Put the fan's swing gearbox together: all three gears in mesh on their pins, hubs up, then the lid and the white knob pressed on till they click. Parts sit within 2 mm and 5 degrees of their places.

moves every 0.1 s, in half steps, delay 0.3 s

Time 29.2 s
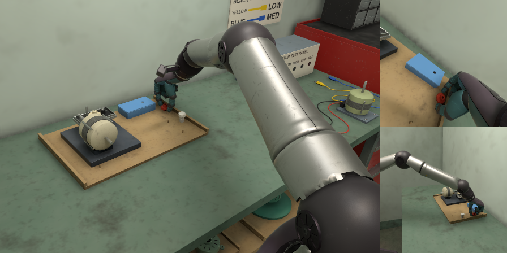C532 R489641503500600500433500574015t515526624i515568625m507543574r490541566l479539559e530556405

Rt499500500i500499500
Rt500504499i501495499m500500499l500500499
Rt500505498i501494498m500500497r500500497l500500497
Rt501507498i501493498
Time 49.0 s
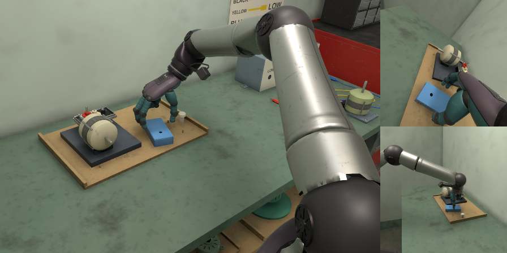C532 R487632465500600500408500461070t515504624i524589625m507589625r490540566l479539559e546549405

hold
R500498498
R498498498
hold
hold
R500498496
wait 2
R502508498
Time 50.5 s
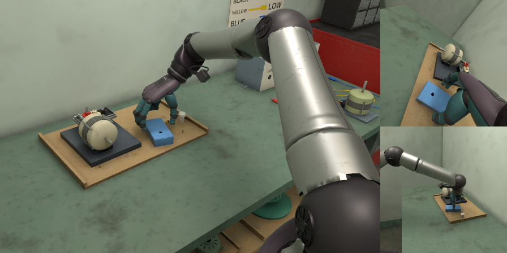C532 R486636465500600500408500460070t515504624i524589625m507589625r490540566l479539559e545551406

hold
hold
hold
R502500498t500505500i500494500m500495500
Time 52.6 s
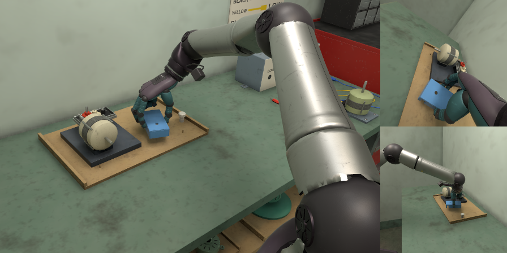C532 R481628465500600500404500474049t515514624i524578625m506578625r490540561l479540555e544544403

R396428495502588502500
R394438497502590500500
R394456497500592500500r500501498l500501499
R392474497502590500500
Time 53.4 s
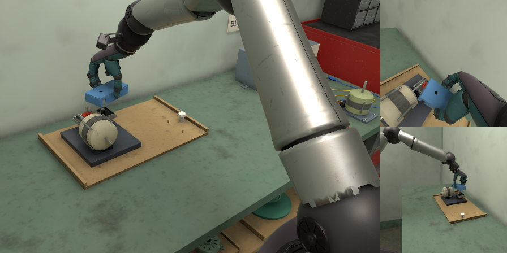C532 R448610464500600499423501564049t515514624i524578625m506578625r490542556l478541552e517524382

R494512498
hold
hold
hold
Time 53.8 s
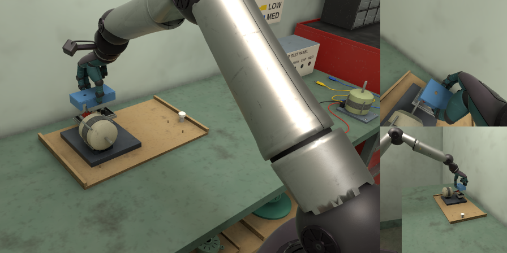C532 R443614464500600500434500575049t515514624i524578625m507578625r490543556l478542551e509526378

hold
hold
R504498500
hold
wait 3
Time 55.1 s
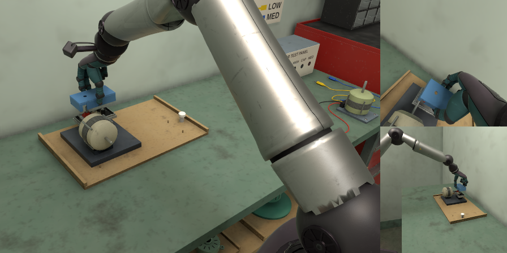C532 R443615464500600500434500575049t515514624i524578625m507578625r490543556l478542551e509527379

R502536498
R502530498
R502520500
R502516498
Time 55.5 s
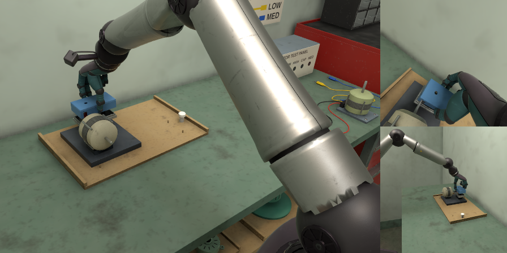C532 R443621464500600500434500575049t515514624i524578625m507578625r490543556l478542551e508529381

R502510498
hold
hold
R500508500t504534492i498482497m499484496
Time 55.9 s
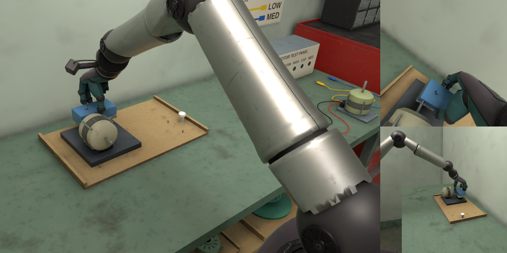C532 R443625464500600500434500575049t515514624i524577625m507578625r490543556l478542551e508531382

R500512500t504536491i498481496m499482495
R502516498t504537490
R502520498
R502524498
R502526498
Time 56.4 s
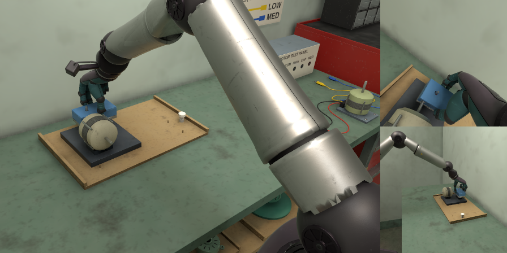C532 R443625464500600500434500575049t515513624i524577625m506577625r490543556l478542551e507531382

hold
R502522498
R502514498
R502506498
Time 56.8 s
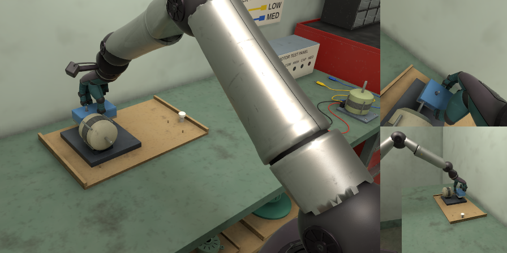C532 R443626464499600501434499575049t514513624i524576625m506576625r490543556l478542551e507532382

R502498498
R502492498
R502490498
hold
hold
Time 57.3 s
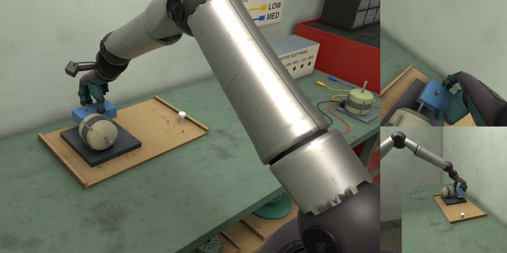C532 R443626464500600500434500575049t514513624i524576625m506577625r490543556l478542551e507531382

hold
R502494500t501520497i499491499m500491498
Rt500499500i500499500m500499500
Rt500498500i500502500m500502500
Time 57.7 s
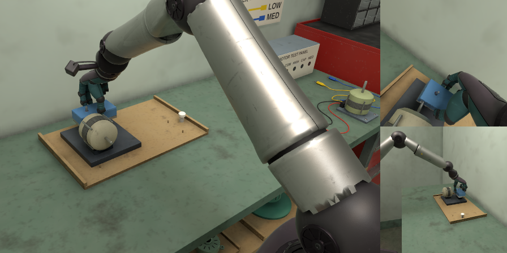C532 R443625464500600500434500575049t514513624i524577625m506577625r490543556l478542551e508531381

R502496498t500496500i500504500m500504500
Rt500493500i500510500m500509500r500499502l500499501
Ri500508500r501496503l501497503
Rt501498500m500505500r500499505l501498505
Rt501502500i500501500r500499504
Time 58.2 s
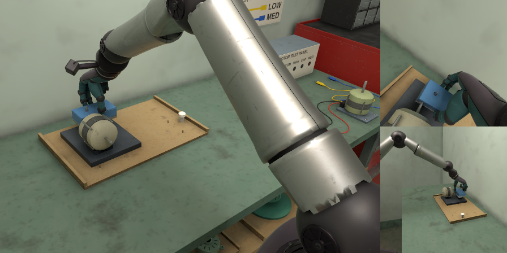C532 R443625464500600500434500575059t514508624i524582625m506582626r490543556l478541551e508531381

R508488502r500501505l500500502
R518468505t500502500r500499505l500500502
R545454516
R579452528r500500502l500500502
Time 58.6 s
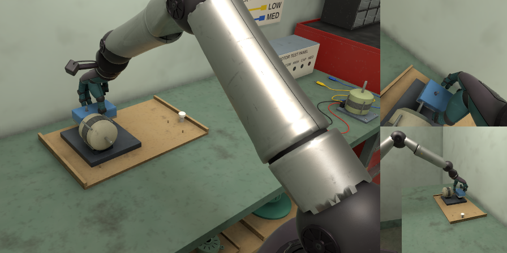C532 R443625464500600500434500575066t515506624i524587625m506587626r490541562l479539556e508531381

R610464539r500500501
R628482546500498500500l501500502
R634498548
R636512550
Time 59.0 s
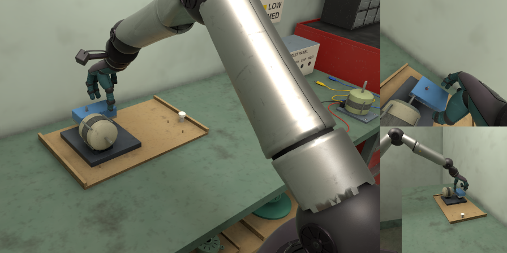C532 R453618468500600500434500575065t515507624i524587625m506587626r490540565l478539558e515526382

R636522550l500500501
R636530548e580516538
R632536548
R628544546
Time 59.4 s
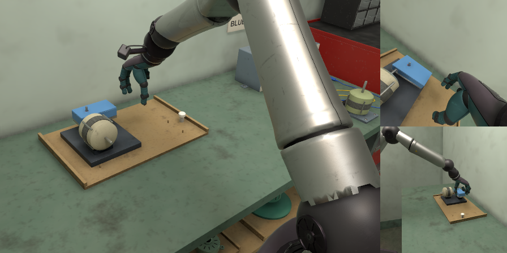C532 R475619477500600500433500575065t515507624i524587625m506587626r490540566l479539559e530524388

R612552539
R587556530
R557546517
R528528509
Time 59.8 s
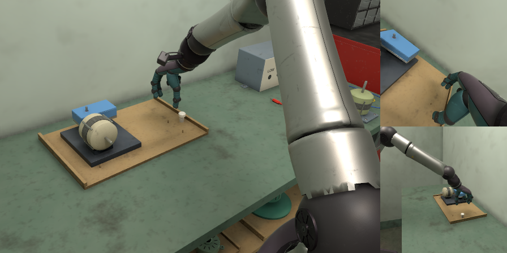C532 R496626485500600500433500575065t515507624i524587625m506587626r490540566l479539560e543529395

hold
hold
hold
hold
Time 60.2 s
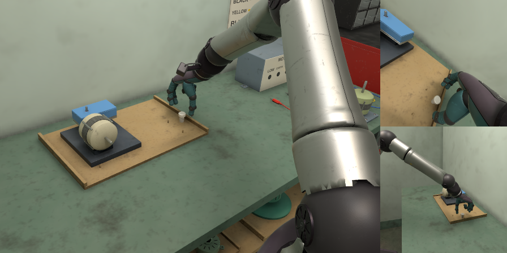C532 R503632487500600500433500575065t515507624i524587625m506587626r490540566l479539560e547533398

hold
R500498496
hold
R500496496
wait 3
R500502496t500506500i500494500m500494500
R500508496t500512500i500488500m500488500
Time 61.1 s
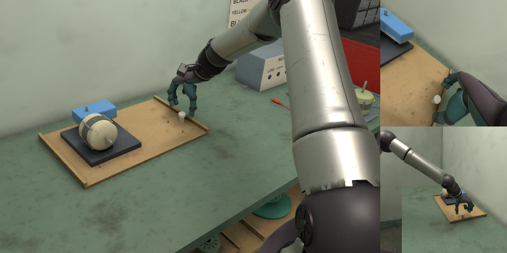C532 R503632487500600500433500575065t515507624i524587625m506587626r490540566l479539560e547533398

R498514496t500512500i500488500m500488500
R500516498t500502500i500499500m500498499
R500516498t501513498i499494499m500494498r500500498l500500498
R500514498t500503500i500497500m500497500r500500501l501500500
R500512498t500503500r500500501
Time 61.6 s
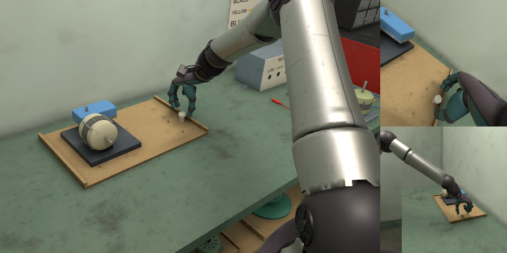C532 R503634487500600500433500575043t515518624i524575626m506575626r490540566l479539560e547534398

R500508496t500507499i500495500m500496500r500501500l501500500
Rt500499500i500499500m499500500r499500500l500500501
Rm500501500r499500500
Ri500502500
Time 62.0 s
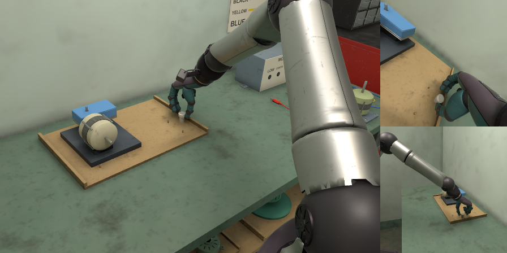C532 R503636487500600500433500575035t515522624i524573625m506572625r490540566l479539560e548535399

hold
Rr501500500
Rl500500499
R502500498t500505500i500495500m500495500
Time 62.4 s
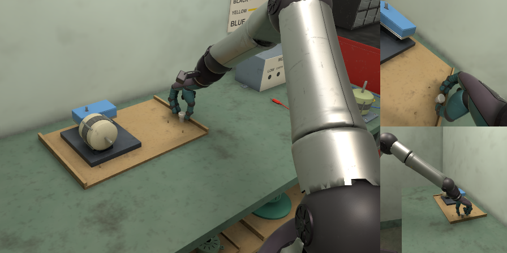C532 R503637487500600500433500575036t515522624i524572625m506573625r490540566l479539560e548535399

R502500500t500504500
R502502500t500504500i500495500m500495500
Rt500503500i500495500m500495500
Rt500503500i500495500m500495500
Rt500503500i500495500m500495500
Rt500503500i500495500m500495500
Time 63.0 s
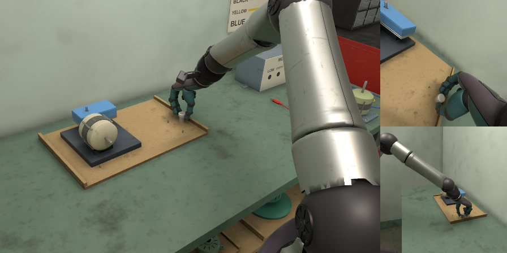C532 R503637487500600500433500575026t515526624i524567625m506567625r490540566l479539559e548536400

Rt500504500i500495500m500495500
Rt500499500i500499500m500495500
Rm500495500
R500496496t500505499i499497499m500499499
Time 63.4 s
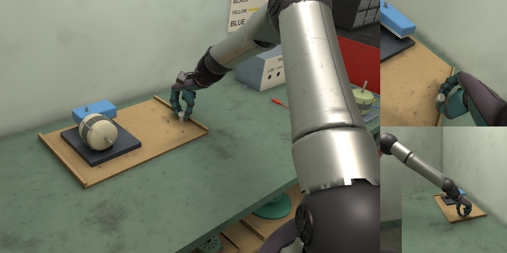C532 R503637487500600500433500575018t515528624i524561626m506561625r490540566l479539559e548536400

R490484492t501512497i499494498m500498498r500500497l500500498
R473470487t500511498i499495499l501500497
R447454476t501510497i499494498m500497498r500500497
R422444466t501510497m499496498r500500497l501501497
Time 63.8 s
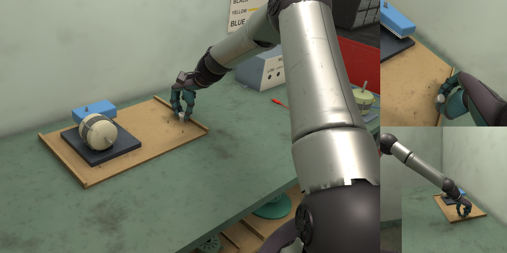C532 R503637487500600500433500575017t515528624i524560625m506558626r490540566l479539559e548535399

R404438456
R394438451t501511497r500500497l500500498
R388440451i499493498r499500497l500500498
R386444449l500500498
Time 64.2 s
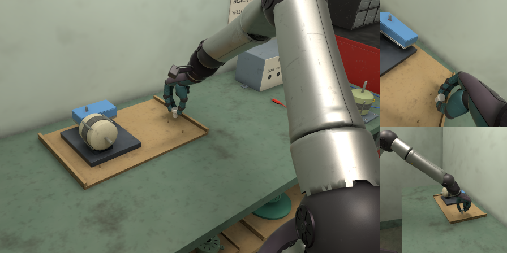C532 R494630483500600500433500575015t515530624i524560625m506559625r491540562l479540556e540530395

R384446449r500501497l500501498
R384448449500498500500r500501498l500501498
R381452447t502512497m500495498
R381456447r500501499l500501499
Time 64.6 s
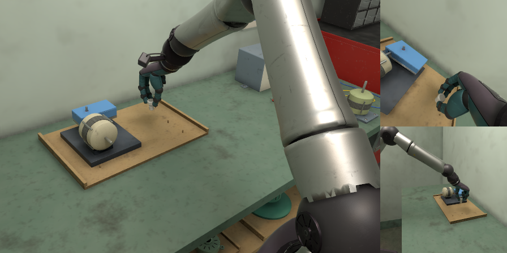C532 R476621476500600500433500575015t515530624i524560626m506559625r490540559l479540553e528524387

R381462447i499492497
R384470449r500501499
R402488456
R426504465t502513497r499501499
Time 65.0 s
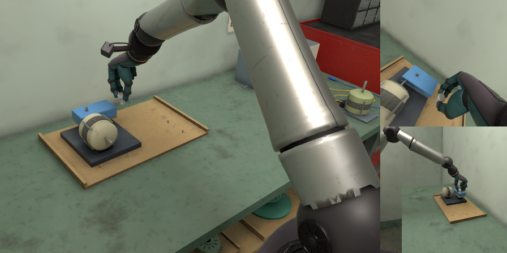C532 R456614467500600500433500574014t515530624i524560626m506558625r490541557l478541551e516523380

R457510480t502514496
hold
Ri498491497r500501500
hold
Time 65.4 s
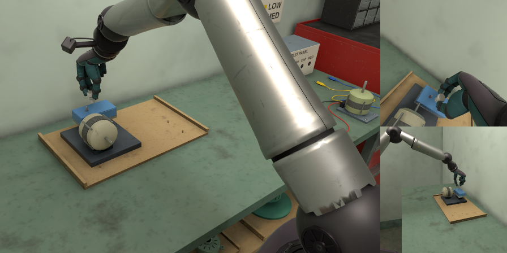C532 R441612461500600500433500574014t515530624i524559625m506558625r490542556l478542551e508525376

hold
R500500500
R500504500498500500500
R500508500
R502512500
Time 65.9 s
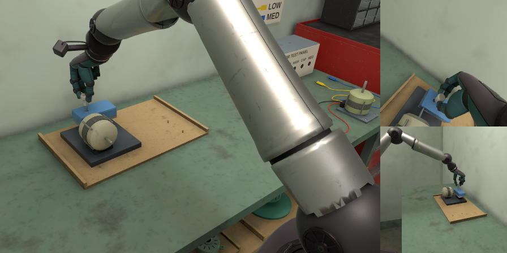C532 R439613460500600500433500574014t515530624i524559625m506558625r490543556l478542551e507525376

R502514500
R502514500
R502514498
R502510498
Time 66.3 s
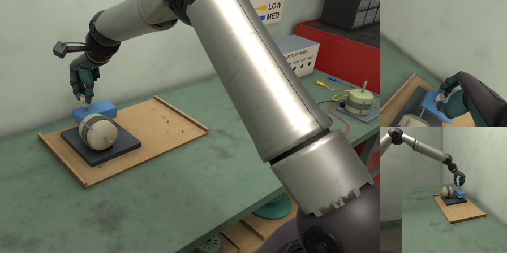C532 R439615460500600499433501574014t515530624i524559625m506558625r490543556l478542551e507526377

R502506498
hold
hold
R502506498t503522492i497487495m500492496
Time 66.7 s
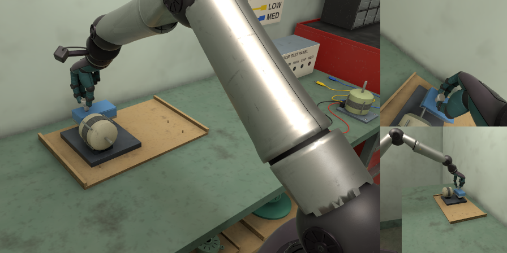C532 R439616460500600499433501574014t515530624i524559625m506558625r490543556l478542551e506527377

R502510498t505533486i496481492m500487494
R502514498m499486494
R502518498t505533486i496481492
R500520498m499487494
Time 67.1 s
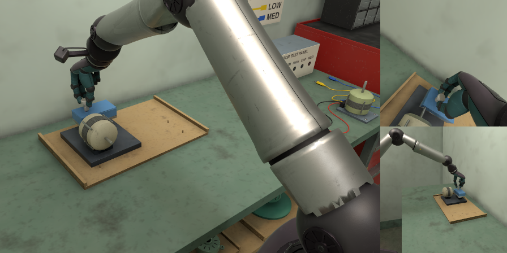C532 R439617460500600499433500574013t515531624i524559625m506558624r490543556l478542551e506527377

R502522498t506533485
hold
hold
R502512498
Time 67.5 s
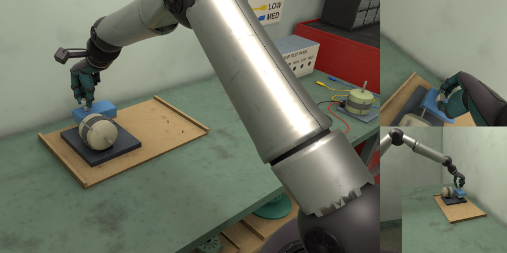C532 R439617460499600500433500574012t514531624i523559625m506557624r490543556l478542551e506528378

R502504498
R502496498
R502488498
R502488498
hold
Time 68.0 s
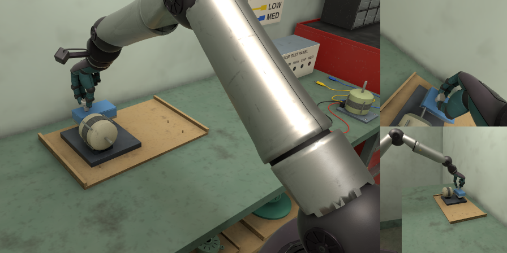C532 R439617460500600499433500574012t515531624i523559625m506557624r490543556l478542551e506528377

hold
Rt504525491i497485494m499490495
R500492498t501509498i499495499m500497499
Rt500499500i500501500m500501500
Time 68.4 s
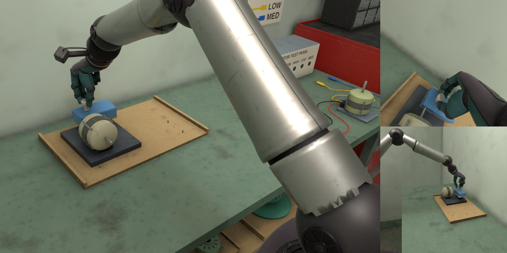C532 R439617460500600499433501574013t515531624i524559625m506557625r490543556l478542551e507527377

Rt500497500i500503500m500503500
Rt500496499i500505499m500505499
Rt501489500i500513500m500516500r500498503l500499501
Rm500514500r500497504l501498505
Rt500495500m500509500r500498506l500499504
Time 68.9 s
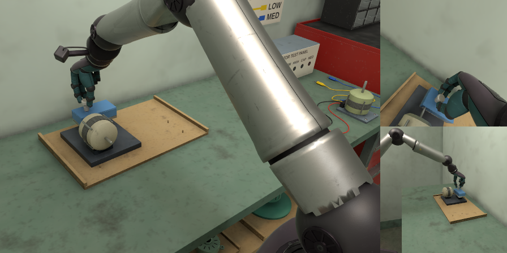C532 R439616460500600499433500574019t514527624i523561625m506560625r490543556l478542551e507527377

Ri500502500l500499503
R504500498t500502500l500500502
R506502500r500500502
Rr500500502l501500502
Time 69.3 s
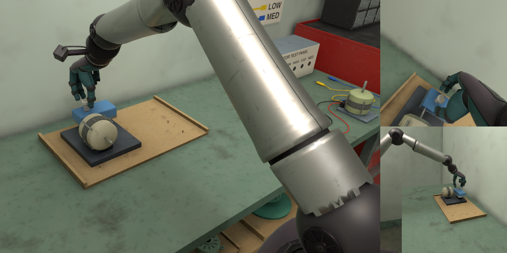C532 R439616460500600499433501574040t515518624i523573626m506574625r490540561l478540555e507527377

Rr500500502
Rr500500502l500500502
Rr500500502
hold
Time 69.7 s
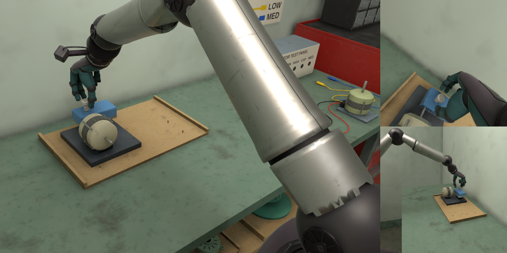C532 R439616460500600499433501574039t515520624i523573626m506574625r490540564l478540557e507527377

hold
R502484498t500494500i500506500m500506500l501499501
R502468498
R504444496
R506430494
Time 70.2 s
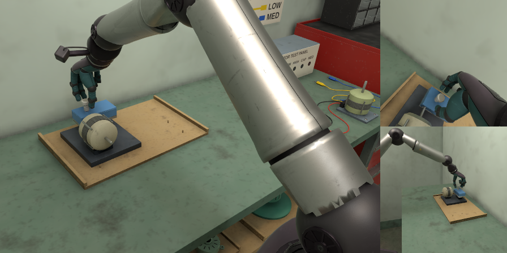C532 R439616460500600499433501574041t515519624i524574626m506575625r490540566l478539559e507527377

R515418483
R525416471
R536424458
R540438454
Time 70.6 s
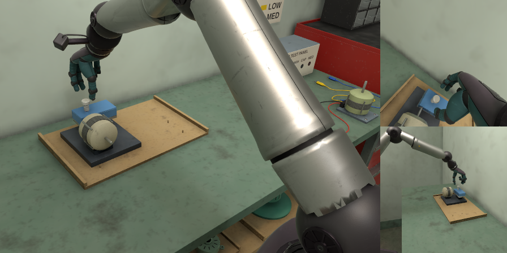C532 R440606460500600499433500574050t515514624i524579626m506580625r490540566l479539560e509522374

R534456460
R527474469
R515486481
hold
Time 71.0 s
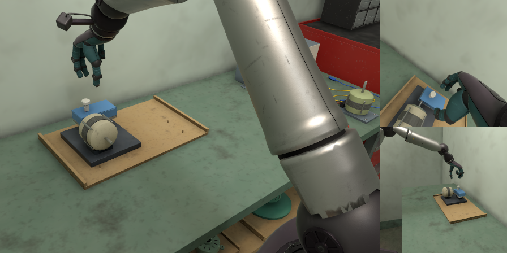C532 R446595453500600499433500574050t515514624i524579626m506580625r490540566l479539560e514513367

hold
hold
hold
hold
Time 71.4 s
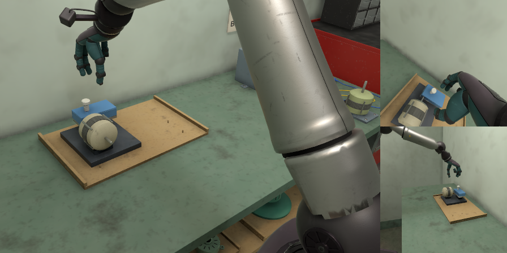C532 R447594451500600499433501574050t515514624i524579626m506580625r490540566l479539560e516511365

R502498500
hold
hold
hold
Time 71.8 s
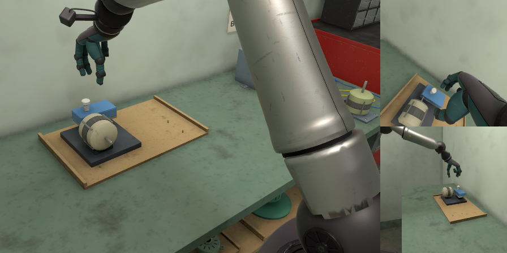C532 R447594451500600499433501574050t515514624i524579626m506580625r490540566l479539560e516511365

hold
hold
hold
hold
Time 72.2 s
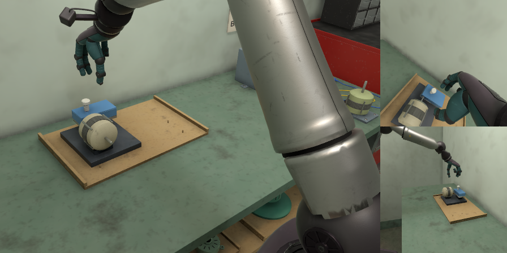C532 R447594451500600499433501574050t515514624i524579626m506580625r490540566l479539560e516511365

done
